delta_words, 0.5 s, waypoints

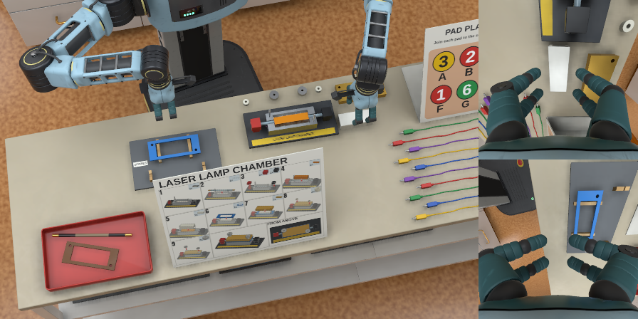R -220 1687 867, 1 100 0, 16 0 -99, 26, tips 19 -21 109, 19 21 109, -19 21 109, -19 -21 109. L 312 1748 879, 0 100 0, -18 0 98, 50, tips 19 33 131, 19 -33 131, -19 -33 131, -19 32 131. Base. Camera 2625, -1 92 39, 100 1 0

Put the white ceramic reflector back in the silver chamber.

R right 1 down 1 tipaway 0 open 1t500500500i500500500m500500500r500500500 L left 1 down 47 away 1 open 1t500500500i500500500m500500500r500500500 B500500500
